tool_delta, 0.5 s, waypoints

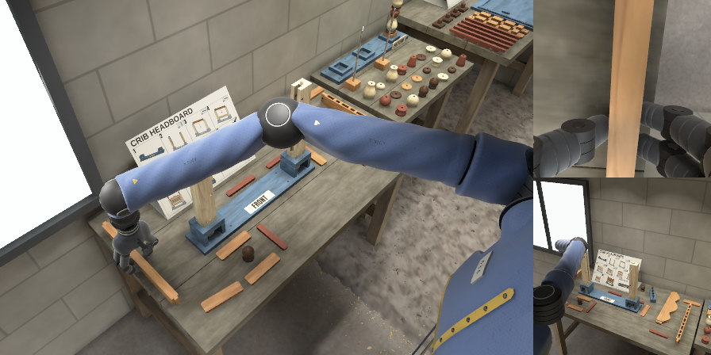R -381 1149 709, -6 100 6, -69 0 -72, 18, tips 0 -20 175, 15 20 177, -15 20 177. Base. Camera 1889, 1 74 68, 100 -1 0

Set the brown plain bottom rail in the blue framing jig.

R497496437500500505485t500524488i500479492m500480492 B500500500
